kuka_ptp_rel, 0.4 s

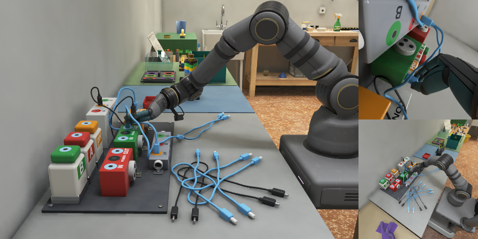R joints 0 42 -27 100 -65 -74 -29, 620 -45 96, 94 3 -33, 0 100 9, 7, tips 10 33 104, 13 53 106, 1 51 105. Torso joints 519. Base. Camera 476 863 415, 0 -94 -33, -100 0 0

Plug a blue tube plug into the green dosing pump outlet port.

PTP_REL {A1 -0.36, A2 -1.34, A3 -0.25, A4 0.45, A5 -0.59, A6 0.40, A7 0.71}
GRIP(0.0)
